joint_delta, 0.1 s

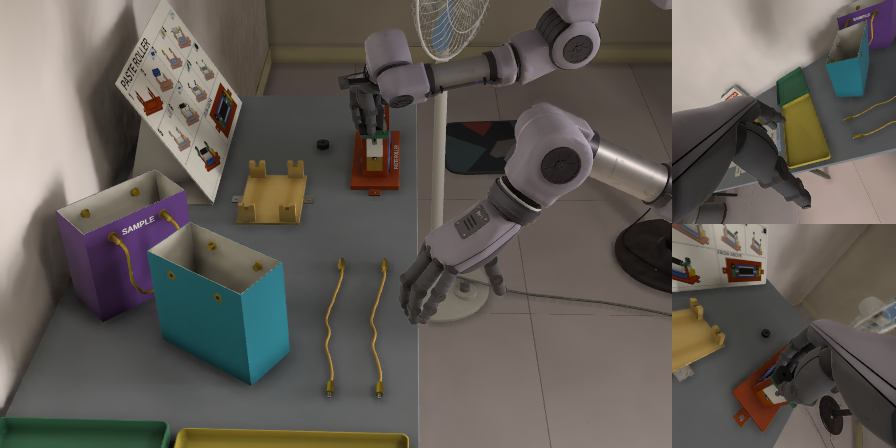R joints -8 5 93 -32 -83 89, 358 -404 127, 1 1 -100, 8 -100 -1, 16, tips 5 31 123, 22 60 125, 5 63 125, -12 41 57, -27 38 53. L joints -12 18 131 12 -81 12, 400 321 287, 0 0 -100, -100 0 0, 96, tips 15 12 123, 26 -105 124, 5 -106 125, -16 -106 122, -40 -102 103. Torso joints 663. Base. Camera 697 1204 1041, -14 -81 -57, -98 19 -3

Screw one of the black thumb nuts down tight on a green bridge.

R577492423511352695485t520540480i498480492m500480490r500500500l500501498 L500501500501500501500 B500500500
